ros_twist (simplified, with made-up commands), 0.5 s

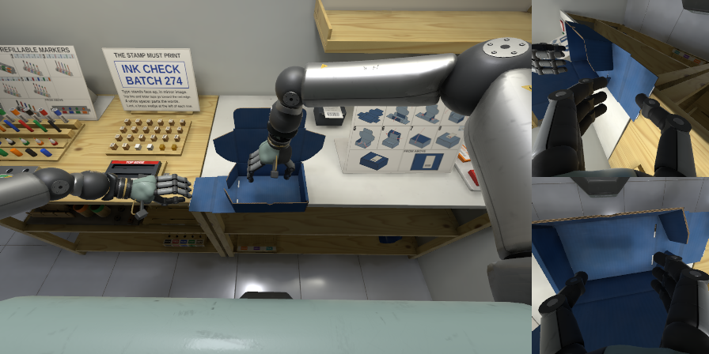R 519 -3 123, 0 15 -99, -1 99 15, 96, tips 0 -59 145, 23 55 147, 0 55 147, -23 55 147. L 469 274 75, 22 -79 -57, -14 55 -82, 41, tips 0 32 144, 23 -27 146, 0 -28 146, -23 -27 146. Base. Head 1 55. Camera 127 3 671, 57 1 -82, 1 -100 0

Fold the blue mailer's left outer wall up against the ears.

right_twist: {linear: {x: -0.002, y: 0.176, z: -0.036}, angular: {x: 0.18, y: 0.01, z: 0.01}}
right_gripper: {position: 0.126}
right_thumb: {thumb_x: 0.000, thumb_y: -0.032, thumb_z: -0.007}
right_index: {index_x: 0.000, index_y: 0.036, index_z: -0.004}
right_middle: {middle_x: 0.000, middle_y: 0.035, middle_z: -0.004}
right_ring: {ring_x: 0.000, ring_y: 0.035, ring_z: -0.004}
left_twist: {linear: {x: -0.036, y: 0.028, z: -0.118}, angular: {x: 0.01, y: 0.00, z: 0.03}}
left_gripper: {position: 0.045}
left_thumb: {thumb_x: 0.000, thumb_y: -0.002, thumb_z: 0.000}
left_index: {index_x: 0.000, index_y: -0.003, index_z: 0.001}
left_middle: {middle_x: 0.000, middle_y: -0.003, middle_z: 0.001}
left_ring: {ring_x: 0.000, ring_y: -0.004, ring_z: 0.001}
cmd_vel: {linear: {x: 0.000, y: 0.000}, angular: {z: 0.000}}
head: {pan: 0.00, tilt: 0.00}
